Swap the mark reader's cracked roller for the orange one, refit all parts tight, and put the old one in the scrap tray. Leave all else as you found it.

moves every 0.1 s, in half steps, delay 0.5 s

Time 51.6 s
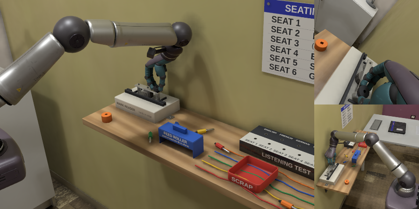C527 R491649581500600500431500572019t515529624i524564625m506562625r490542556l478542551e439579520

R498498498500512500500t501500500i500499500m500499500
R498498498500536500500t500498500i500502500m500502500
R498500498500562500500t500496500i500504500m500504500
R498500498500596500500i500504500m500504500
R498498500500622500500e418398477
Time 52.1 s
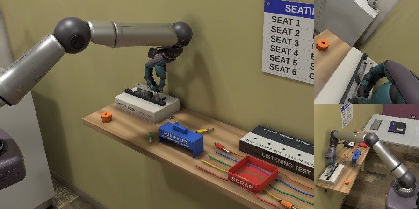C527 R491649581500600500430500572019t515529624i524564625m506562625r490542556l478542551e439579520

R498498498500640498500m500503500r500500503l500499501
R499498496500648498500r500499504l500498505
R499498496500648498500r500498507l500499504
R499498496500646498500l500499503
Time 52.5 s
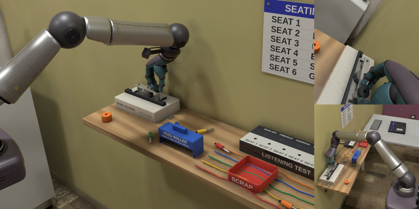C527 R491649582500600500453500588026t515526624i524568625m506566625r490542556l478542551e435571517

R499498496500636498500r500500503l500500502
R498496498501626496500r500500502e372498626
R500494500501620496500r500500502l501500502
R500492502501618496500r500500502
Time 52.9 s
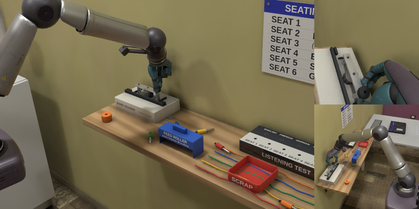C527 R491649582499600499528501596029t515525624i524569625m506569626r490541561l478540555e419556517

R502490502501618496500l500500502
R499488504499612494500
R499486504499604494500l500500501
R497488504499578496500
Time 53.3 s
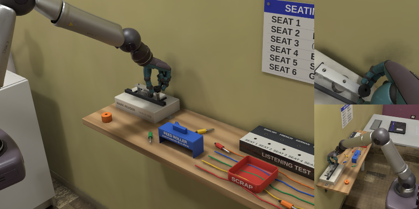C527 R491650581498600499584502554029t515525624i524569625m506569626r490540565l478540557e400553534

hold
R498496500498520498500
hold
hold
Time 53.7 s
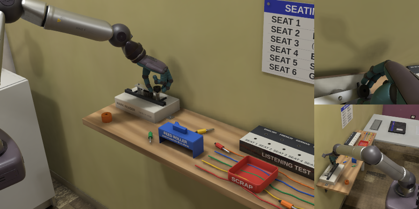C527 R491649581499600501600501495029t515525624i524569625m506569626r490541566l478540559e383568557

hold
Rt500504500i500495500m500495500
hold
Rt500504500i500495500m500495500
